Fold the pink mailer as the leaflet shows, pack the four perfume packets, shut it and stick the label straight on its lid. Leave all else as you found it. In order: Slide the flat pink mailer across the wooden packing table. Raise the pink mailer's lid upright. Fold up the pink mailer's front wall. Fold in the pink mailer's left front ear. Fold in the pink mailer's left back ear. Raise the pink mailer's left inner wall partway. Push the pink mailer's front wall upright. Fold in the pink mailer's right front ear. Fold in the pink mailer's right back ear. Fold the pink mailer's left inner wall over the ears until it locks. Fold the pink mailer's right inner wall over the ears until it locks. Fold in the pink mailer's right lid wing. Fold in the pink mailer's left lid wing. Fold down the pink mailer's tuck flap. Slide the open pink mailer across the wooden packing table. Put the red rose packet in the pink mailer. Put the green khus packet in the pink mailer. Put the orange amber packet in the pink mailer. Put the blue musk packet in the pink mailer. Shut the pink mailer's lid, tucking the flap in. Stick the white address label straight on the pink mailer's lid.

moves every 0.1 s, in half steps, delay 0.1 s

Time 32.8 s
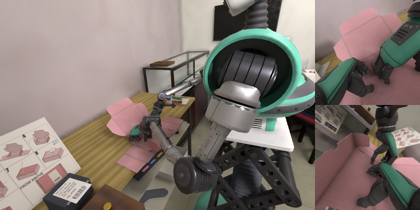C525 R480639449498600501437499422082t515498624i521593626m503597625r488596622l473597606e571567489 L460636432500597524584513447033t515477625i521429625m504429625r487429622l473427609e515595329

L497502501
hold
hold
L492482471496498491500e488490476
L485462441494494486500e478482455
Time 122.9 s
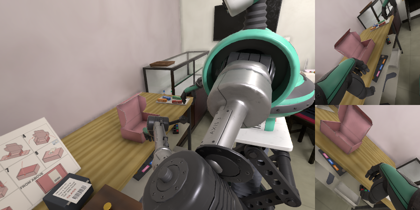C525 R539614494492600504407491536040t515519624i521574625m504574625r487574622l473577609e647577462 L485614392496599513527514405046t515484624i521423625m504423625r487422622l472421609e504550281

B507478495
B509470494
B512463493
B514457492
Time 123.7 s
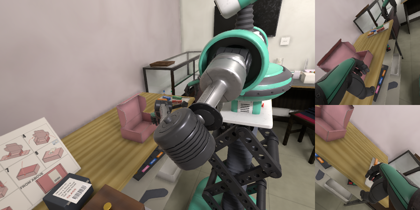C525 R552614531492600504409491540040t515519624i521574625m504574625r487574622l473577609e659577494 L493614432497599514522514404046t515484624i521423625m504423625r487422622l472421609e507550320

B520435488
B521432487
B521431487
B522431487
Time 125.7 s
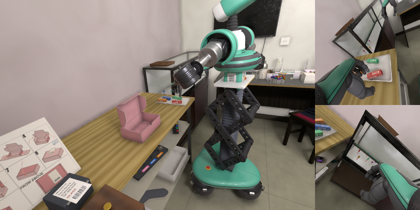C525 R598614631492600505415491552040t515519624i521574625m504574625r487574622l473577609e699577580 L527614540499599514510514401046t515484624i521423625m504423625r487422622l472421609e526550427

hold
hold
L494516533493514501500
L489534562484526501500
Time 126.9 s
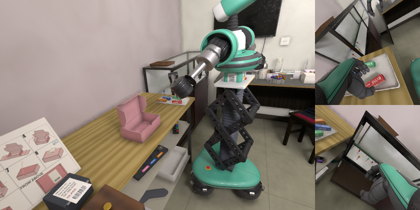C525 R598614630492600505415491552040t515519624i521574625m504574625r487574622l473577609e699577580 L525623556500600500485500401046t515484624i521423625m504423625r487422622l472421609e523570449

hold
hold
L501518503t500498500r500502500l500502500
L502538505502502501500t500493499i500503500m500502500
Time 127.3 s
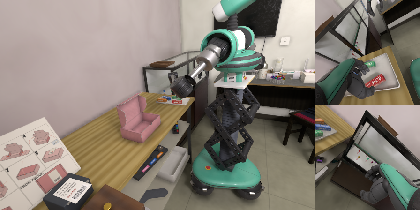C525 R598614631492600505415491552040t515519624i521574625m504574625r487574622l473577609e699577580 L525624556500600500485500401046t515483624i521423625m504423625r487422622l472421609e523571449

L504544505t500498500i500501500
L504540502500502500500t500496500i500502500
L499536502t500502500
L500534500t500502500
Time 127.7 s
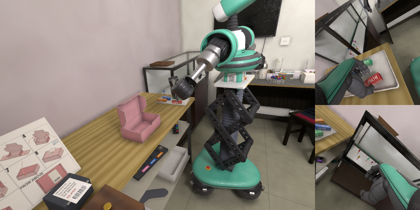C525 R598614631492600505415491552040t515519624i521574625m504574625r487574622l473577609e699577580 L525633557500600500484500401039t515479624i521425625m504425625r487424622l472422609e525574450

L500522500
hold
hold
hold
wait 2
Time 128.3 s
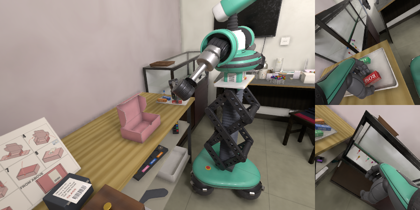C525 R598614631492600505415491552040t515519624i521574625m504574625r487574622l473577609e699577580 L525636557500600500484500401041t515481624i521425625m504425625r487424622l472422609e525575451

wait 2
L500498500t500496500i500504500m500505500r500506500l500505500
hold
Lt500496500i500504500m500505500r500506500l500505500
Lt500497500i500504500m500505500r500506500l500505500
Lt500497500i500504500m500505500r500506500l500505500
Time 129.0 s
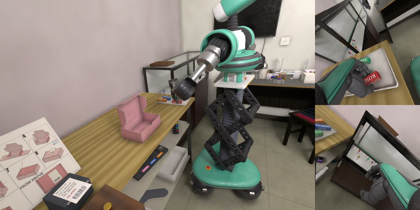C525 R598614631492600505415491552040t515519624i521574625m504574625r487574622l473577609e699577580 L525636557500600500484500401031t515477624i521430625m504431625r487432622l472429609e525575451

Lt500497500i500504500m500505500r500506500l500505500
Lt500496500i500504500m500505500r500506500l500505500
Lt500496500i500504500m500505500r500506500l500505500
Lt500496500i500504500m500505500r500507499l500506500
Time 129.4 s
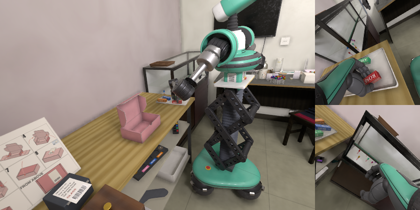C525 R598614631492600505415491552040t515519624i521574625m504574625r487574622l473577609e699577580 L525636557500600500484500401022t515473624i521436625m504437625r487439622l472436609e525575451

Lt500501500i500504500m500503500r501501499l500506500
Li500504500m500499500l500506500
Lt500495499i501500500m500501499r501501499l500502500
Lt500489498i500501499m500503499r500501500
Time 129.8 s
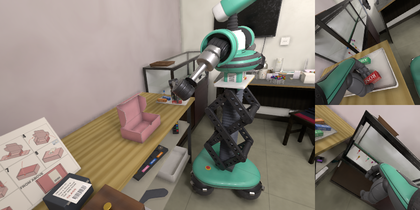C525 R598614631492600505415491552040t515519624i521574625m504574625r487574622l473577609e699577580 L525636557500600500484500401021t516475624i521438626m504439625r488440621l472442609e525575451

Lt501485497i500503499m500504499
Lt500487497i500505498
Li500507498m500505498r500502499
Lr500503499
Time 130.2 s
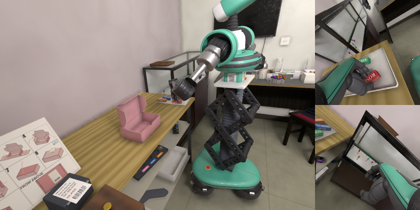C525 R598614631492600505415491552040t515519624i521574625m504574625r487574622l473577609e699577580 L525636557500600500484500401019t516471624i521437625m504439626r488440622l472442609e525575451

Lr500502499
hold
Le507508499
Le523526498
Le538538499
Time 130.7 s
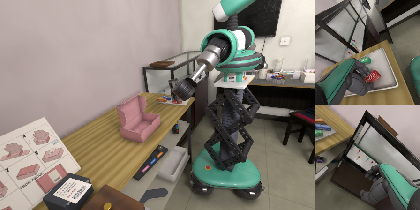C525 R598614631492600505415491552040t515519624i521574625m504574625r487574622l473577609e699577580 L525636557500600500484500401018t516472624i521437625m504439625r487441621l472442609e527577450

L500498500e546544501
L498498499e551544506
L498500499e554544509
Le546534510
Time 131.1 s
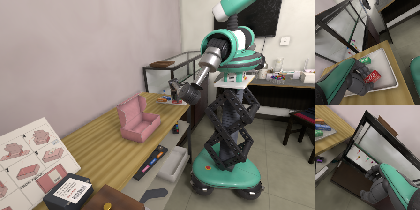C525 R598614631492600505415491552040t515519624i521574625m504574625r487574622l473577609e699577580 L525636557500600500483500401018t516472624i521438625m504439625r487441621l472442609e538586452

hold
hold
hold
L498470499
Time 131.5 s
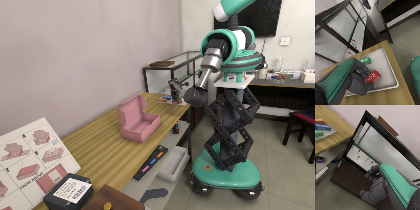C525 R598614631492600505415491552040t515519624i521574625m504574625r487574622l473577609e699577580 L525636557500600500483500401018t516472624i521438625m504439625r487441621l472442609e541588453

L495442493502496501500
L482432466505486503500
L466440435510474503500
L450450409513466505500e525452394
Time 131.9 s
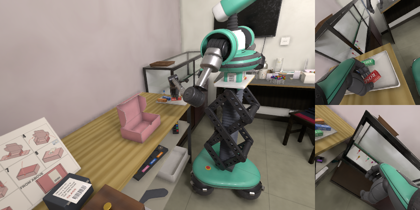C525 R598614631492600505415491552040t515519624i521574625m504574625r487574622l473577609e699577580 L522625552499600503490503400018t516472624i521438625m504439625r487441621l472442609e540583443

L444460395515460506500e542440382
L444470390517458506500t498489497e559436389
L447474392517460506500e581446407
L451478390515460506500e606462429
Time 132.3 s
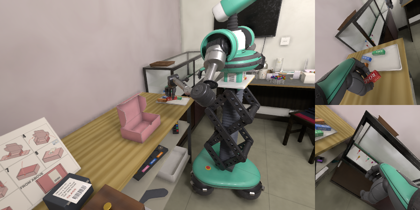C525 R598614630492600505415491552040t515519624i521574625m504574625r487574622l473577609e699577580 L511617530492599514519515403018t516472624i521438625m504439625r487441621l472442609e553571420

L452482383514458507500e624474447
L451488376512458508500
L450492373512458508500e624490485
L446490378511456505500e621526522
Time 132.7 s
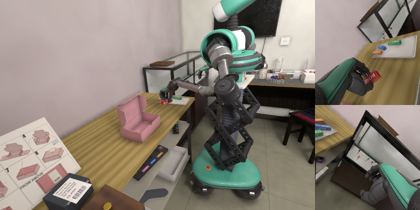C525 R598614631492600505415491552040t515519624i521574625m504574625r487574622l473577609e699577580 L500613505482596521545527415018t515472624i521438625m504439625r487441621l472442609e579566413

L439492381509456505500e596538536
L431494388508456502500
L421494395506454501500
L414494400505454498500
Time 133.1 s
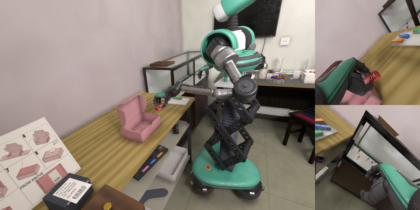C525 R598614631492600505415491552040t515519624i521574625m504574625r487574622l473577609e699577580 L487611481473594521568534436018t515472624i521438625m504439625r487441621l472442609e591572418

L415492407504456497500
L443494440501470498500
L477498475
hold
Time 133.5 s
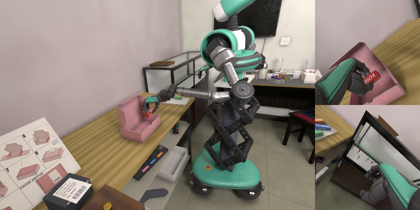C525 R598614631492600505415491552040t515519624i521574625m504574625r487574622l473577609e699577580 L473609465470594516583534455018t515472624i521438625m504439625r487441621l472442609e588576420

hold
hold
hold
L499502502
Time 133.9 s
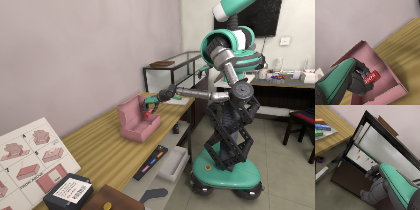C525 R598614631492600505415491552040t515519624i521574625m504574625r487574622l473577609e699577580 L473609465470594516583534456018t515472624i521438625m504439625r487441621l472442609e588576420

hold
hold
hold
L477520511500502500500
L452542523
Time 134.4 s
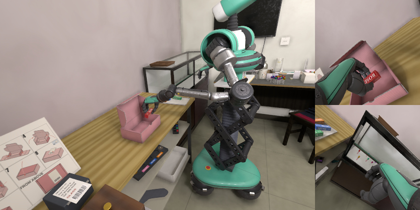C525 R598614631492600505415491552040t515519624i521574625m504574625r487574622l473577609e699577580 L473610465470594516583534456018t515472624i521438625m504439625r487441621l472442609e586577421

L442552529500504500500t500488497m500505498
L446554531
L459556531
L476558530
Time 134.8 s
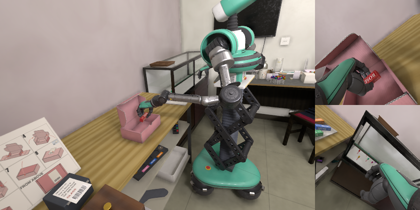C525 R598614631492600505415491552040t515519624i521574625m504574625r487574622l473577609e699577580 L461621471471594517582534454018t515472624i521438625m504439625r487441621l472442609e573581424

L488554519
L496550507
L500542500
L500534500
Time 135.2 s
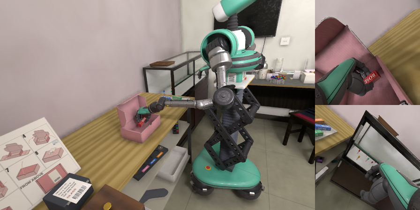C525 R598614631492600505415491552040t515519624i521574625m504574625r487574622l473577609e699577580 L459633475470594516582534454018t515472624i521438625m504439625r487441621l472442609e571584427

L500518500
hold
L503504499
hold
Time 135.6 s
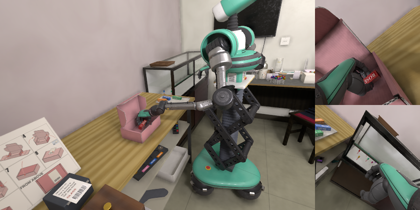C525 R598614631492600505415491552040t515519624i521574625m504574625r487574622l473577609e699577580 L459636475470594516582534454018t515472624i521438625m504439625r487441621l472442609e571584428

Lt500491498i499504499m501504499
L501500498t500497500i500501500m500501500r500501500
L503496499t500501500i500499500m500499500r500499500
L500492500t500501500l500498500
L501484498t500501500i500498500m500498500r500498500l500497500
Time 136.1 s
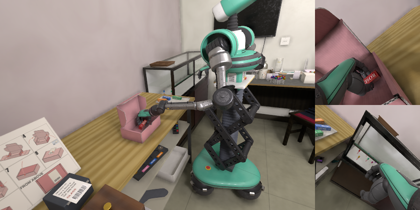C525 R598614631492600505415491552040t515519624i521574625m504574625r487574622l473577609e699577580 L459635475470594516582534454022t515474625i521436625m504438626r487440621l472441609e571584428

L505458496t500502500i500497500m500497500r500497500l500497500
L512432490t500505500i500494500m500493500r500492500l500493500
L526420480t500510500i500490500m500487500r500489500l500487500
L545420469500502500500t500507500i500491500r500489500l501488500
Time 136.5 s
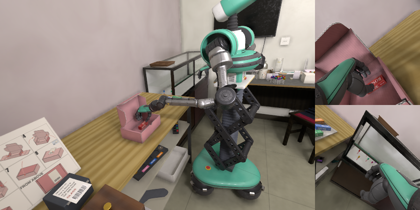C525 R598614631492600505415491552040t515519624i521574625m504574625r487574622l473577609e699577580 L462623472470594516582534454034t515479625i521430625m504430626r487432621l472432610e575581424

L565426466498502499500r500492500l500489500
L579436473495506497500
L589458510488518494500r500498500
L593480552481532493500
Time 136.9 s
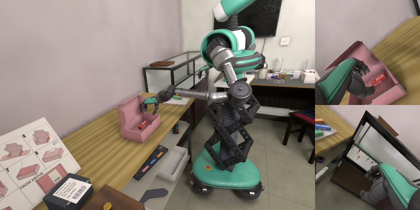C525 R598614631492600505415491552040t515519624i521574625m504574625r487574622l473577609e699577580 L478610469472595514579531447044t515483625i521424625m504424626r487424621l472422610e588573418

L578502589481544493500
L560516611484550492500
L548524621487552491500
L544526624490554493500
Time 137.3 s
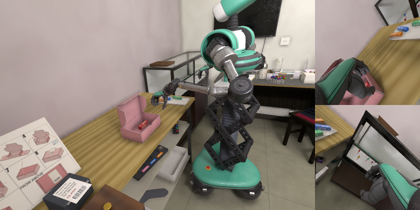C525 R598614631492600505415491552040t515519624i521574625m504574625r487574622l473577609e699577580 L492612490481598509558518421044t515483625i521424625m504424626r487424621l472421610e580569414

L544528626492554494500e389502511
L544528626490554493500e378502523
L543524623490552493500e371500537
L543522618492550494500e378504554
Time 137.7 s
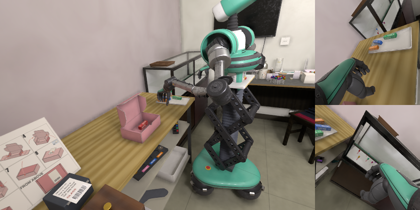C525 R598614631492600505415491552040t515519624i521574625m504574625r487574622l473577609e699577580 L501617517489599507524510403044t515483625i521424625m504424626r487424621l472421610e555569419

L543520614493550496500e399522574
L545516615493550496500e423542593
L548512617496550495500e443556612
L553508621496550495500e456556626
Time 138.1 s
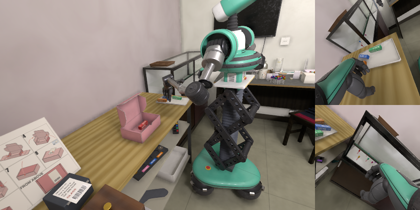C525 R598614631492600505415491552040t515519624i521574625m504574625r487574622l473577609e699577580 L510621541495600504488503401044t515483625i521424625m504424626r487424621l472421610e537577437

L553506624496552495500e466548637
L553504624496552495500
L554506622496550495500
L554504618497548496500
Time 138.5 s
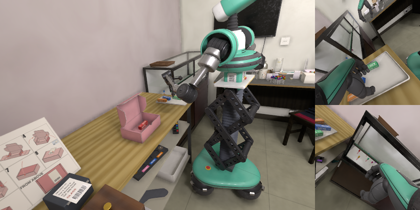C525 R598614631493600505415491552040t515519624i521574625m504574625r487574622l473577609e699577580 L522623568499600500452500412044t515483625i521424625m504424626r487424621l472421610e530585468

L538500580499534497500
L515498532
L501500503
hold
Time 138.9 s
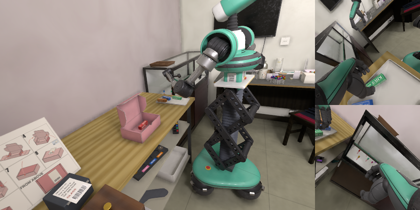C525 R598614631492600505415491552040t515519624i521574625m504574625r487574622l473577609e699577580 L527623579500600500439500421044t515483625i521424625m504424626r487424621l472421610e530585481

hold
hold
L504520502500496500500t500498500i500501500m500501500r500501500l500501500
L506538501500492500500
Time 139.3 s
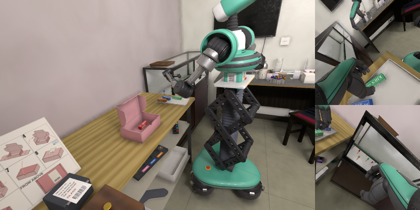C525 R598614631492600505415491552040t515519624i521574625m504574625r487574622l473577609e699577580 L527624579500600500440500420044t515483625i521424625m504424626r487424621l472422610e530585480

L504544500
L503540499
L502538501
L502534501
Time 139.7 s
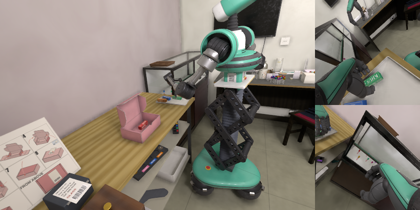C525 R598614631492600505415491552040t515519624i521574625m504574625r487574622l473577609e699577580 L528633579500600500442500418042t515481625i521425625m504425626r487424621l472422610e533587480

L500520500
hold
L498500499
L500500500500498500500
hold
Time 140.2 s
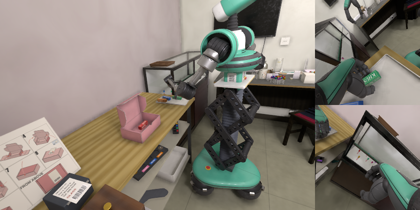C525 R598614631492600505415491552040t515519624i521574625m504574625r487574622l473577609e699577580 L527636579500600500442500418042t515481625i521425625m504425626r487424621l472422610e533588480

hold
hold
hold
L500498500m500500499
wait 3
Lt500494500i500505500m500504501r500505500l500503500
hold
Lt500494499i500505500m500504500r500505500l500503500
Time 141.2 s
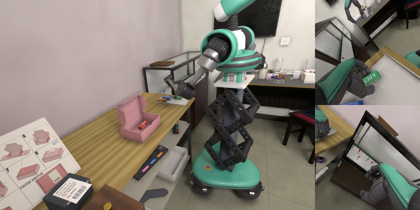C525 R598614631492600505415491552040t515519624i521574625m504574625r487574622l473577609e699577580 L528636579500600500443500418036t515478625i521428625m504427625r487427621l473424610e533588480

Lt500495500i500505500m500506500r500505500l500503500
Lt499496500i500505500r500505500l500504500
Lt499496500i500505500m500505500r500505500l500504500
Lt500495500i500505500m500506500r500505500l500504500
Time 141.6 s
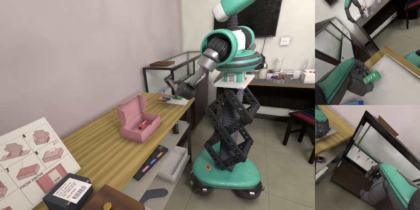C525 R598614631492600505415491552040t515519624i521574625m504574625r487574622l473577609e699577580 L528636579500600500443500418024t515472625i521434625m504433626r487434621l473428610e533588480

Lt500495500i500505500m500505500r500505500l500505500
Lt500499500i500501500m500501500r500506500l500506500
Lt501494498i500502499m500500499r500501500l500508500
Lt501489496i500504498m500501498r500501500
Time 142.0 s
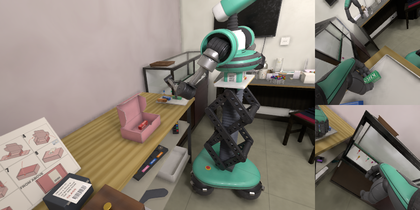C525 R598614631492600505415491552040t515519624i521574625m504574625r487574622l473577609e699577580 L528636579500600500443500418021t515472625i521436626m504437626r487438622l472435610e533588480

Lt501486496i500506498m500503499r501502499
Lt500489497i500507498
hold
Lr500502499
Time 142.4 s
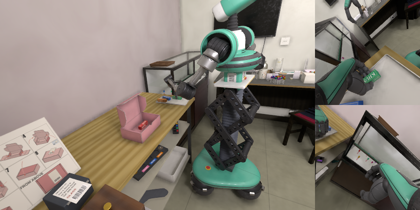C525 R598614631492600505415491552040t515519624i521574625m504574625r487574622l473577609e699577580 L528636579500600500443500418019t516470624i521436625m504437625r488438622l473440610e533588480

Lt499489497
hold
L500482500
L498452499
L492436476502492501500
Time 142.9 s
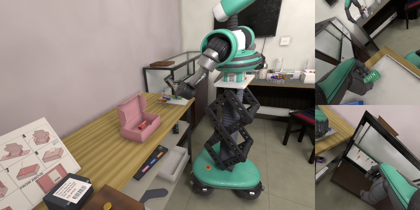C525 R598614631492600505415491552040t515519624i521574625m504574625r487574622l473577609e699577580 L528633579500600500443500418019t516470624i521436625m504437625r487438622l473440610e532587480

L478442437501478503500
L468458400501464503500
L462470382504456502500
L459478374505454503500
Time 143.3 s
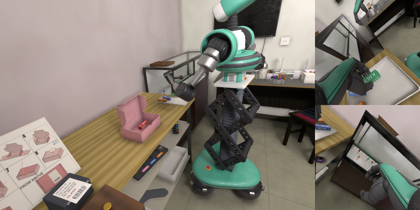C525 R598614631492600505415491552040t515519624i521574625m504574625r487574622l473577609e699577580 L523622564498600502460501408019t516470624i521436625m504437625r487438622l473440610e532584457

L458480371504454502500e530450354
L461480379504456502500
L463484391502458501500e524416382
L467484402502462501500e534424403
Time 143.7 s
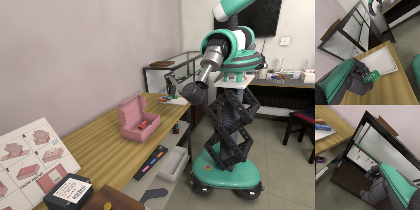C525 R598614631492600505415491552040t515519624i521574625m504574625r487574622l473577609e699577580 L514618537495600505492505400019t516470624i521436625m504437625r487438622l473440610e538570429

L468482405504464502500e576470426
L464482399503462504500e608502443
L462484386503460504500e621504452
L457484377503458504500
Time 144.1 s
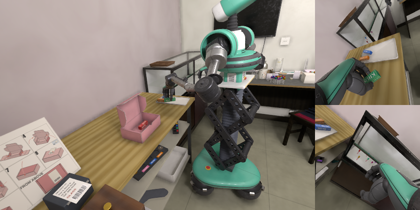C525 R598614631492600505415491552040t515519624i521574625m504574625r487574622l473577609e699577580 L507614516493599507520508402019t516470624i521436625m504437625r487438622l473440610e559566415

L456486370504458505500
L457490365510462507500e633516503
L451494367514466507500e623542532
L444498372516466508500e588546543
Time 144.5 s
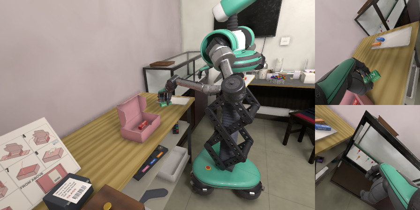C525 R598614631492600505415491552040t515519624i521574625m504574625r487574622l473577609e699577580 L498611489486598511546516413019t516470624i521436625m504437625r487438622l473440610e586570415

L430500383516462508500t498490497e542534533
L414500395514458507500
L403500403513456505500
L398500410512454504500
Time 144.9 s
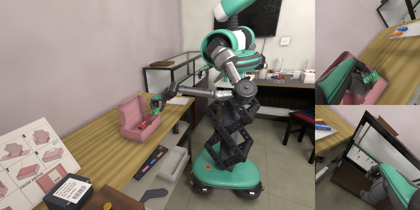C525 R598614631492600505415491552040t515519624i521574625m504574625r487574622l473577609e699577580 L482610465477596517567529431019t515470624i521437625m504437625r487438622l473440610e588576420

L401508429509460505500
L408524464507470504500
L416542497504482502500
L427552519
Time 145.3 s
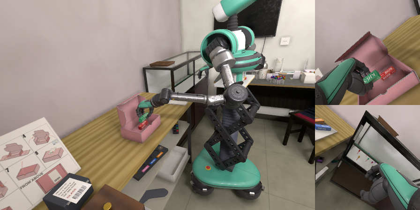C525 R598614631492600505415491552040t515519624i521574625m504574625r487574622l473577609e699577580 L462613453471594517581534452019t515470624i521437625m504437625r487438622l473440610e576580423

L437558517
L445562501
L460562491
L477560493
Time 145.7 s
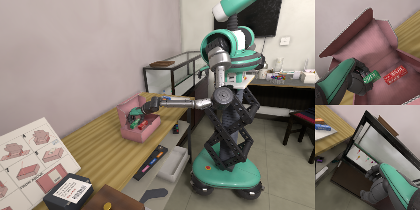C525 R598614631492600505415491552040t515519624i521574625m504574625r487574622l473577609e699577580 L449625455471594517582534453019t515470624i521437625m504437625r487438622l473440610e565583427

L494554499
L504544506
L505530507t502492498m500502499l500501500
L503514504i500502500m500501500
